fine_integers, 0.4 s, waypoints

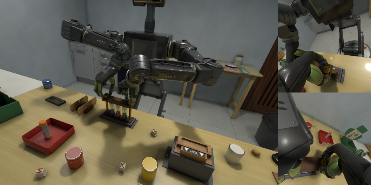R 426 -63 133, 0 -1 -100, 87 -49 1, 26, tips 14 26 124, 24 68 125, 6 67 125, -10 42 56, -22 42 51. L 428 69 134, -1 0 -100, 71 70 -1, 27, tips 15 -24 124, 25 -67 126, 6 -65 126, -10 -41 57, -22 -41 52. Base. Camera 912 278 466, -83 -29 -48, -37 93 7
42559,-6323,13292,27014,15892,-40,2640,1415,2615,12442,2394,6842,12520,595,6670,12478,-964,4154,5625,-2189,4179,5093,42759,6863,13426,-12066,-28950,93,2671,1478,-2441,12427,2454,-6682,12596,583,-6542,12612,-994,-4113,5734,-2204,-4051,5195,0,0,0

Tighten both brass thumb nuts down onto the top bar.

42384,-6413,13372,18394,25447,-204,2768,1441,2612,12435,2394,6890,12522,593,6700,12483,-975,4154,5608,-2136,4138,5125,42736,6944,13464,572,-31313,71,2981,1472,-2443,12427,2350,-6892,12499,583,-6970,12484,-995,-4020,6323,-2102,-3953,5685,0,-12,-4
